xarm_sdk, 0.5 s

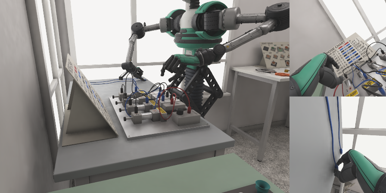R 265 -255 11, -76 3 -64, -7 -100 3, 0, tips 15 39 121, 15 65 125, 6 45 63, -10 42 56, -22 42 51. L 371 436 191, 57 -16 -80, -81 7 -59, 15, tips 15 -26 124, 15 -68 125, 6 -44 74, -10 -40 66, -21 -39 59. Base. Camera 698 1172 365, -28 -91 -31, -95 30 0
right.set_servo_cartesian([265.0, -255.0, 10.8, 177.7, 49.8, -5.6])
right.set_gripper_position(4)
right.move_thumb(14.9, 39.3, 121.5)
right.move_index(14.9, 64.7, 125.0)
right.move_middle(6.2, 44.7, 63.1)
right.move_ring(-9.8, 42.3, 55.9)
right.move_little(-21.9, 41.7, 50.9)
left.set_servo_cartesian([370.8, 436.0, 190.9, -143.9, -5.1, -98.6])
left.set_gripper_position(129)
left.move_thumb(14.8, -26.1, 124.2)
left.move_index(14.9, -67.8, 124.9)
left.move_middle(6.4, -43.6, 73.8)
left.move_ring(-9.8, -40.0, 65.8)
left.move_little(-21.3, -39.4, 59.3)
base.move(0.0, 0.0, 0.0)

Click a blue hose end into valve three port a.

right.set_servo_cartesian([278.2, -238.6, 50.1, 183.6, 46.0, 6.1])
right.set_gripper_position(0)
right.move_thumb(15.8, 45.5, 120.5)
right.move_index(16.7, 52.2, 122.7)
right.move_middle(6.1, 44.2, 63.4)
right.move_ring(-9.8, 42.8, 55.3)
right.move_little(-21.3, 41.0, 51.2)
left.set_servo_cartesian([371.9, 435.8, 190.7, -144.0, -5.1, -98.6])
left.set_gripper_position(127)
left.move_thumb(14.8, -26.2, 124.2)
left.move_index(14.8, -67.2, 124.8)
left.move_middle(6.3, -43.8, 74.1)
left.move_ring(-9.8, -40.1, 65.9)
left.move_little(-21.1, -39.4, 59.3)
base.move(0.0, -0.1, 0.0)
